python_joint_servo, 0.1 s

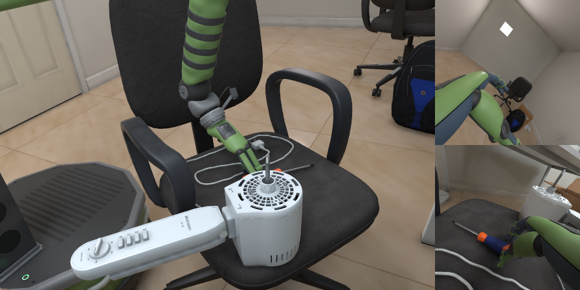R joints 72 83 3 95 33 -60 23, 215 -633 457, 18 -14 -97, -55 -83 2, 54, tips 21 25 147, 23 93 143, 6 94 144. L joints -21 51 0 139 -4 -83 56, 533 -87 1014, 38 -88 -27, -92 -36 -12, 118, tips 15 27 141, 23 -110 144, 6 -110 144. Torso joints 525. Camera -432 -980 987, 72 47 -52, 50 -86 -10
right.servo_j([1.251, 1.456, 0.054, 1.662, 0.583, -1.044, 0.408])
right.gripper.move(0.054)
right.move_thumb(0.021, 0.025, 0.147)
right.move_index(0.023, 0.093, 0.143)
right.move_middle(0.006, 0.094, 0.144)
left.servo_j([-0.361, 0.899, 0.005, 2.426, -0.074, -1.446, 0.973])
left.gripper.move(0.118)
left.move_thumb(0.015, 0.027, 0.141)
left.move_index(0.023, -0.110, 0.144)
left.move_middle(0.006, -0.110, 0.144)
torso.move(0.525)

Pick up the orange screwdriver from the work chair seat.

right.servo_j([1.250, 1.472, 0.053, 1.643, 0.584, -1.040, 0.407])
right.move_thumb(0.021, 0.025, 0.146)
